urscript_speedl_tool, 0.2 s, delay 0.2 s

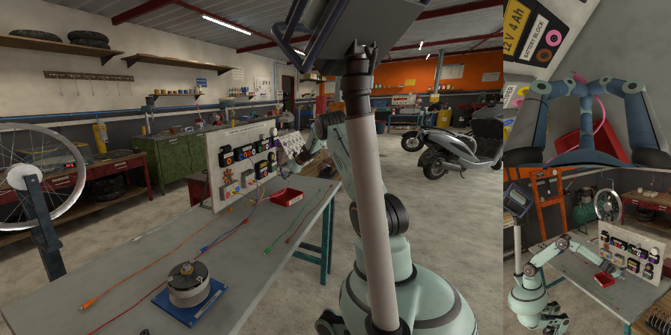R 168 446 1321, -54 69 48, 67 70 -26, 1, tips 0 -7 131, 8 3 134, -9 3 134. Base. Camera 1333, -1 28 96, 100 5 0

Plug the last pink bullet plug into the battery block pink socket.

speedl(in_tool([0.001, -0.073, 0.086, 0.03, 0.03, 0.00]), a=5)
rq_move(255)
set_thumb([0.000, 0.000, 0.000])
set_index([0.000, 0.000, 0.000])
set_middle([0.000, 0.000, 0.000])
set_base([0.000, 0.000, 0.00])
